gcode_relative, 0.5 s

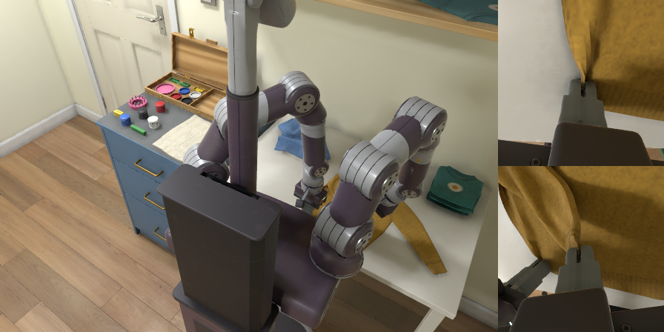R 359 -177 833, 9 49 -87, -16 -85 -50, 2. L 309 -24 774, 0 0 -100, -18 -98 0, 3. Base. Camera -496 -272 1751, 63 37 -68, 51 -86 0

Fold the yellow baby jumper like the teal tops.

T1 G91 G1 X-6.4 Y-34.0 Z-0.7 A0.0 B0.0 C0.0 S1.2
T2 G91 G1 X-2.1 Y-9.9 Z19.5 A7.8 B-1.7 C-0.1 S1.9
